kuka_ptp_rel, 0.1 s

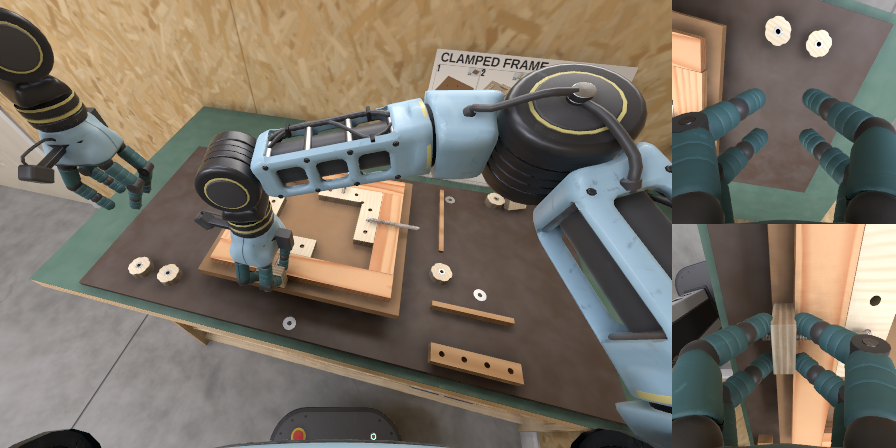R joints 103 -4 -102 89 104 -77 105, 360 115 102, 0 1 -100, 97 -24 0, 13, tips 19 -15 130, 19 14 130, -19 15 130, -19 -14 130. L joints 121 70 -110 104 102 -97 -57, 448 346 198, 0 0 -100, 0 100 0, 27, tips 19 21 131, 19 -21 131, -19 -21 131, -19 21 131. Torso joints 685. Base. Head 0 52. Camera 129 2 528, 61 0 -79, 0 -100 0

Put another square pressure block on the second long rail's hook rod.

R: GRIP(17.1)
R: SET_thumb({thumb_x 0.0, thumb_y -2.6, thumb_z 0.1})
R: SET_index({index_x 0.0, index_y 2.1, index_z 0.0})
R: SET_middle({middle_x 0.0, middle_y 2.1, middle_z 0.0})
R: SET_ring({ring_x 0.0, ring_y -2.6, ring_z 0.1})
